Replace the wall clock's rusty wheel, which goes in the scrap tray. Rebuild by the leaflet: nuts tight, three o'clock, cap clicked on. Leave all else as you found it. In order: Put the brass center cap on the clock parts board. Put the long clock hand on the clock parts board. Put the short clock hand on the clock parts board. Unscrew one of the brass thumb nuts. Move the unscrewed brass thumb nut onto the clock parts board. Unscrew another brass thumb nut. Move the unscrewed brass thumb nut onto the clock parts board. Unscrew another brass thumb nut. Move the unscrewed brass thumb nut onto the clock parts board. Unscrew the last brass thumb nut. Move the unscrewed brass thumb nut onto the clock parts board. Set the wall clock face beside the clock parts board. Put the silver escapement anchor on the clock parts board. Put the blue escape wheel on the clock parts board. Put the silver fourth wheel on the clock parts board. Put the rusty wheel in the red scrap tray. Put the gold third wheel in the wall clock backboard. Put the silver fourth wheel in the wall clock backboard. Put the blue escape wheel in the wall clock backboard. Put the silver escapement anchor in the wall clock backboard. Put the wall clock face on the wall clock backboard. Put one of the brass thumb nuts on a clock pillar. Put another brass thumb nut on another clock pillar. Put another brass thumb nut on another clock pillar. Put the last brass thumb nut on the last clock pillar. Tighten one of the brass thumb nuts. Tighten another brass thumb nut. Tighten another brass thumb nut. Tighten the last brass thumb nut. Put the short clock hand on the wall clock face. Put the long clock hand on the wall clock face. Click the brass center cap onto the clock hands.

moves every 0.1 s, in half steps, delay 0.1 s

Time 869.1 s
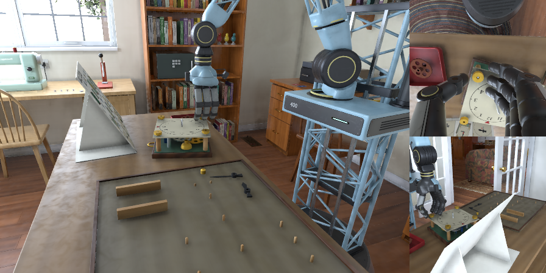C522 R498572488499600500538500408037t500469676i530529678m500529678r470529678e567415496

R498506498500404498500t500503500i500498500m500497500r500498500
R496508498500412500500t500506500i500494500m500493500r500495500
R496510500500424500500t500509500i500491500m500490500r500491500
R498508500500446500500t500505500i500494500m500495500r500491500
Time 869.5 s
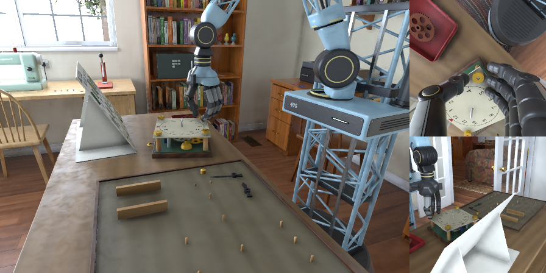C522 R498573488500600500587500450030t500472676i530526678m500525678r470526678e566416501

R498506498500466500500t500505500i500495500m500495500r500496500
R498504500t500501500i500499500m500499499r500500501
Rt500503499m500497499r500501500
Rt500505498i500499499m500496498r500499499
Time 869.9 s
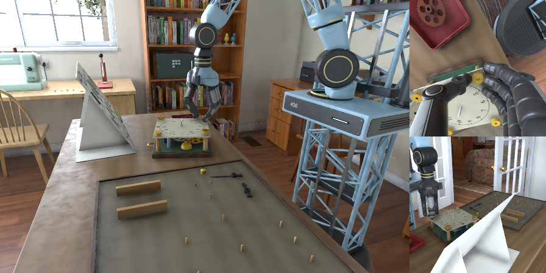C522 R499574488500600500595500469023t500476676i530521678m500523679r470521678e565416503

Rt500507498i500498499m500494499r500497499
Rm500494498
R498502498500504500500t500506498i500498499
R498502498500512500500t500506498i500498500m500493498
R498504500500528500500r500499500
R498504500500546500500
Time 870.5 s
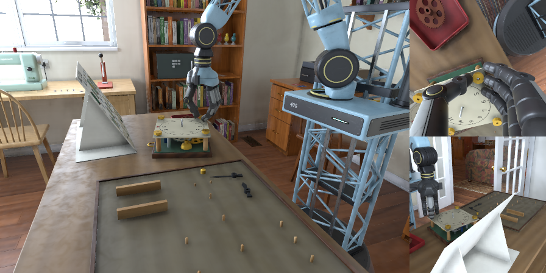C522 R498574488500600500594500466021t500478675i530518677m500523678r470518677e566416503

R498502500500570500500i500499500
R498502498500588500500m500492498
R498504498500598500500
R498504498500600500500t500506498r500499500
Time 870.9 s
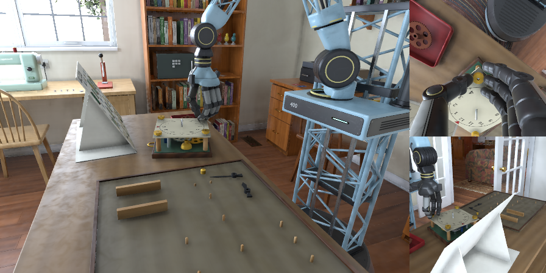C522 R498574488499600500570500428020t500479675i530517677m500522678r470517677e566416500

R496504498500600500500
R496504498500600500500
R496504498500600500500
R498504498500600500500
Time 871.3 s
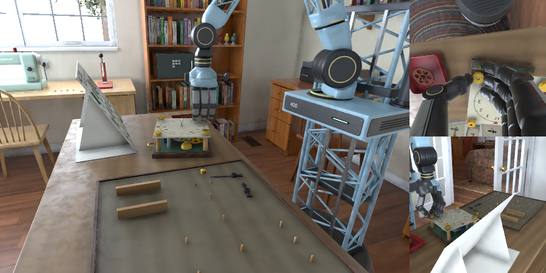C522 R498574488499600500507500400020t500479675i530517677m500522678r470517677e566416494

R496504498500600500500
R496504498500600500500
R496504498500600500500
R496504498500600500500
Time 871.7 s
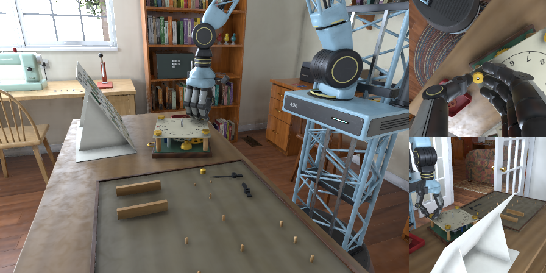C522 R499574488500600500441500419020t500478675i530517677m500522678r470517677e566415489

R496504498500600500500
R496504498500600500500
R496504500500600500500
R496504500500600500500
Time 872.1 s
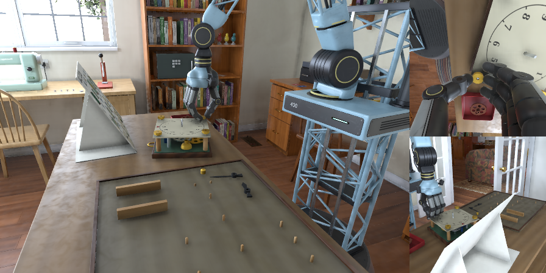C522 R499574488500600500403500477020t500478675i530517677m500521678r470517677e566416484

R496504500500600500500
R496504500500600500500
R496504500500600500500
R496504500500600500500
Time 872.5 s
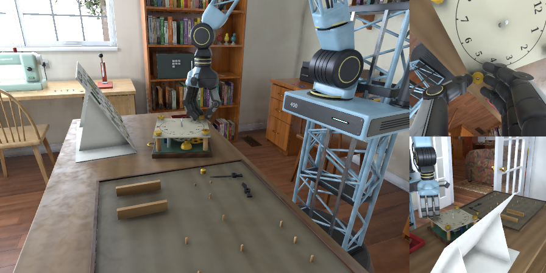C522 R499574488500600500411500545020t500478675i530517677m500521678r470517677e566416479

R496504500502600500500e526492473
R496504500502600500500
R496504500502600500500
R496504502500602500500
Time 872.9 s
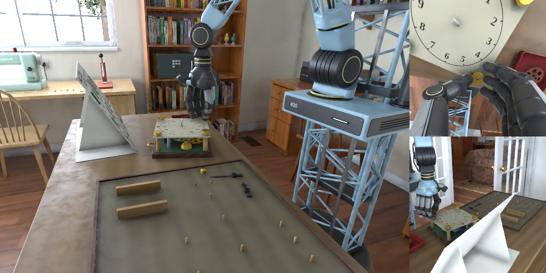C522 R499574488500600500469500595019t500479675i530517677m500522678r470517677e566417470

R496504502500604500500
R496504502500606500500
R498506500502606500500
R500506500502598500500
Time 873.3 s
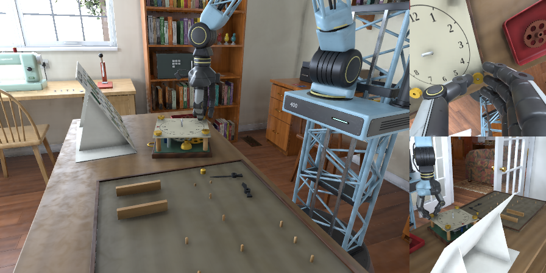C522 R498573488500600499531501595018t500479675i530517677m500521678r470517677e566419465

R500506500502580500500t500503499m500494498r500501500
R500508498500556498500
R498508498500528498500
hold
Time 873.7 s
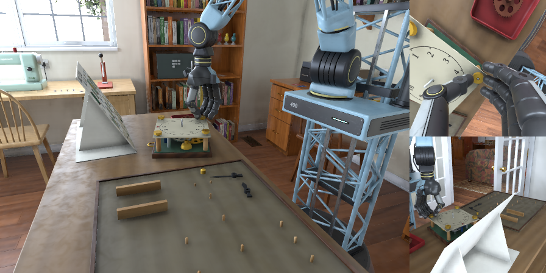C522 R498573488499600500578501563018t500480675i530517677m500521678r470517677e567420458

hold
R498506500500512500500
R498506500500526500500
R498506500500536500500t500502500i500501500m500494499
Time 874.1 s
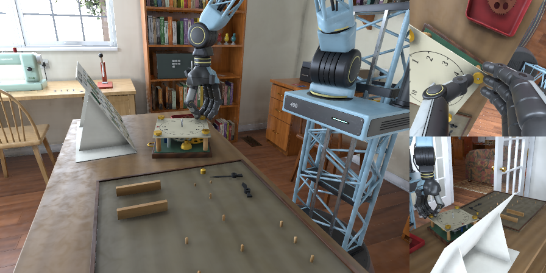C522 R498573488500600499582501557018t500480675i530517677m500522678r470517677e566421457

R500506498500534500500t500501500m500496499
R500508498500522498500i500501500m500498500
Rt500499500m500500499
Rm500501500r500501500
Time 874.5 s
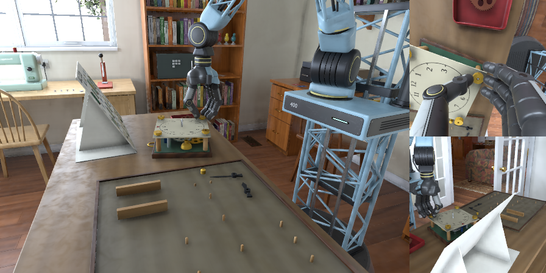C522 R498573488499600499593501538019t500479675i530518677m500522678r470517677e566422454

R498506498500500500500t500499500i500501500m500501500r500502500
Rt500498500m500501500
Rt500496500i500504500m500503500r500504500
Rt500491500i500508500m500507499r500508500
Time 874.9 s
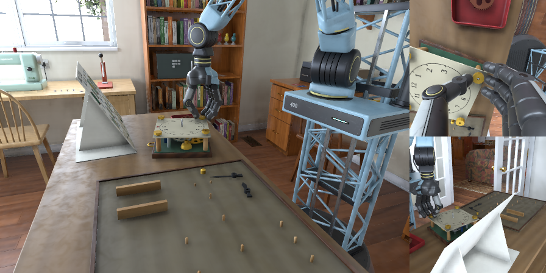C522 R498574488500600499593501537022t500478675i530518677m500524678r470519677e566422454

Rt500490501i500508501m500506500r500508501
Rt500494501i500507501m500503500
Rr500504501
Rm500499500r500502500
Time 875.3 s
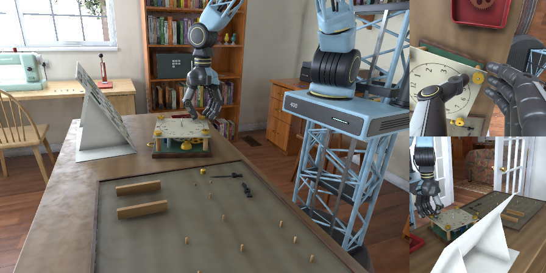C522 R498574488500600499593501537036t500470675i530526678m500530678r470526678e566422454

hold
hold
R498484500
R498464500500494500500i500501500r500501500
R498446492500462500500
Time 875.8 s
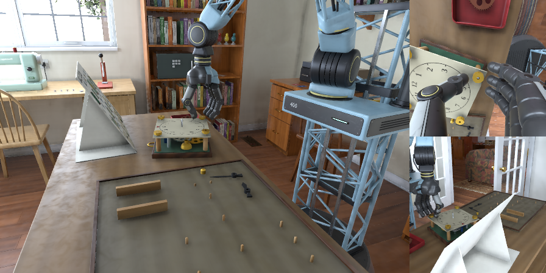C522 R498572488500600499593501537036t500469676i530528678m500529678r470528678e567421454

R499444482502426500500
R499458476502402500500
R499476476500394498500
R497492476500392498500
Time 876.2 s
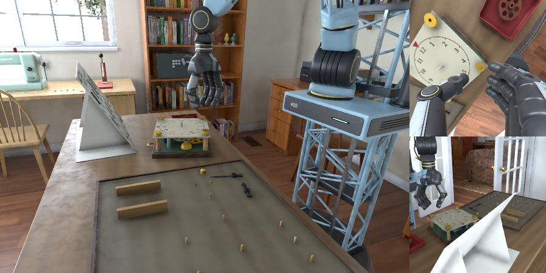C522 R499561485499600500562501579036t500469676i530529678m500529678r470529678e577415461

R497496476500394500500
R499498476500396500500
R499500476500398500500
R499504476500398500500
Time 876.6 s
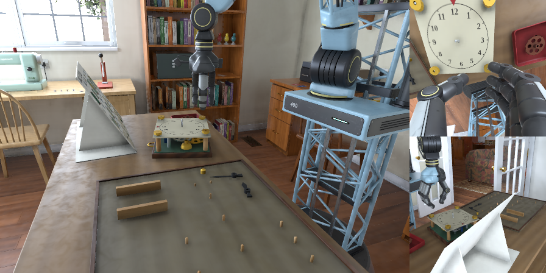C522 R499560480500600500492500600036t500469676i530529678m500529678r470529678e579413468

R501504476500400500500
R499502476500400500500
R497502476500400498500
R499502476500398498500
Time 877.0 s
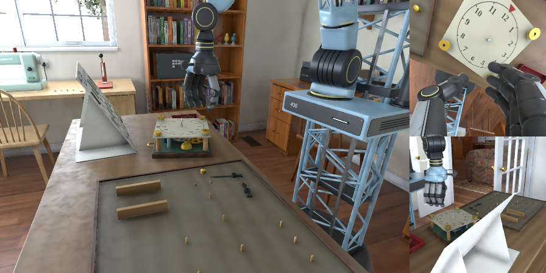C522 R500560475499600500423500564036t500469676i530529678m500529678r470529678e579412472

R499504476500400500500
R499504478500400500500
R499504476500400500500
R499502478500400498500
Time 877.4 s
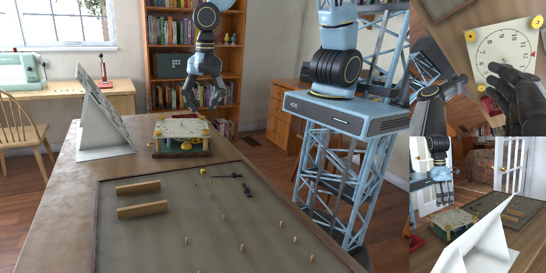C522 R500560471499600500400499507036t500469676i530529678m500529678r470529678e579412474

R499502478500402498500
R499502478500404500500
R499504478498404500500
R501502476498404500500
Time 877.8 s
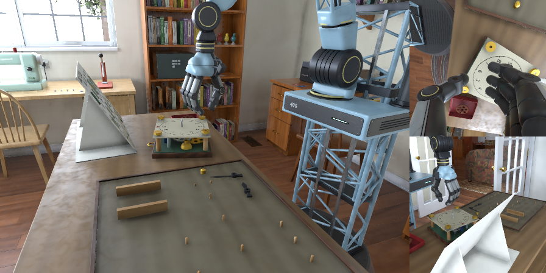C522 R500560466499600500418500442036t500469676i530529678m500529678r470529678e578412476

R499502478500404498500
R499502478500404500500e525490511
R499504478500404500500e525492511
R499504476500402500500
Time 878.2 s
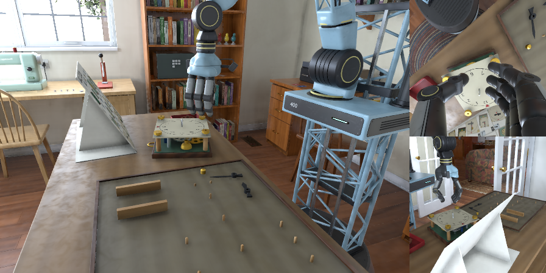C522 R501560462500600500473500404036t500469676i530529678m500529678r470529678e578412477

R499504478500402500500
R499502478500404500500
R499502476500404500500
R499502476500404500500
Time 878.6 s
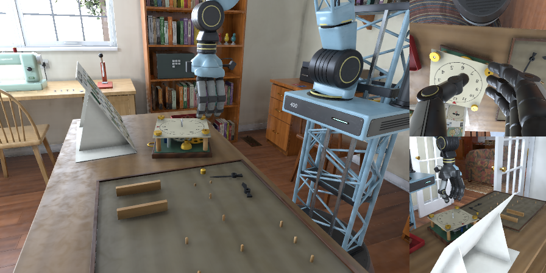C522 R501560457500600500539500408036t500469676i530529678m500529678r470529678e577412478

R499504478500404500500
R499506478500404500500
R499512476500402500500
R499518476500402500500
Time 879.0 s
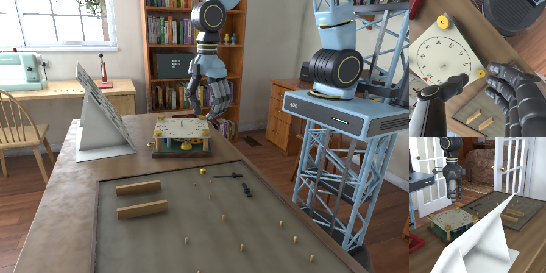C522 R502560453499600500589501453036t500469676i530529678m500529678r470529678e576412480

R499528480500420500500
R499540488500450500500
R498538494500478500500
hold
